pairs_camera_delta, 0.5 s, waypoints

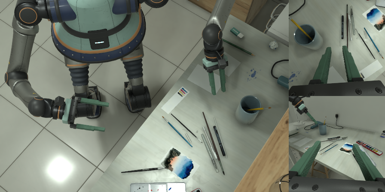R -143 73 1473, 98 15 9, -12 93 -34, 80. L 275 -23 1564, 19 83 52, -94 30 -14, 27. Camera 1573, -1 -43 -90

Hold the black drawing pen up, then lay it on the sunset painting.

R: position x=+38 y=+64 z=-15 rotation rx=-12.6 ry=-8.6 rz=-4.0 | L: position x=-10 y=+83 z=+41 rotation rx=+5.6 ry=+1.3 rz=+5.8
